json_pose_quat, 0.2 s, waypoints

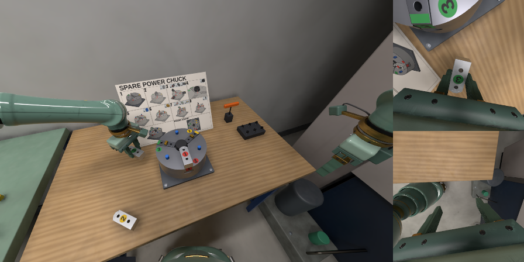R 349 -384 197, 0 0 -100, 52 -86 0, 80. L 473 268 73, 0 -1 -100, -91 41 0, 32. Base. Camera 153 1 536, 69 1 -72, 1 -100 0
{"right": {"position": [0.349, -0.384, 0.197], "rotation": [0.001, -0.963, -0.268, 0.000], "gripper": 0.080}, "left": {"position": [0.473, 0.268, 0.073], "rotation": [0.003, 0.545, -0.838, 0.002], "gripper": 0.032}, "base": [0.000, 0.000, 0.000]}

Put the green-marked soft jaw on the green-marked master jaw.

{"right": {"position": [0.350, -0.384, 0.197]}, "left": {"position": [0.475, 0.253, 0.098], "rotation": [0.004, 0.409, -0.913, 0.001], "gripper": 0.020}}
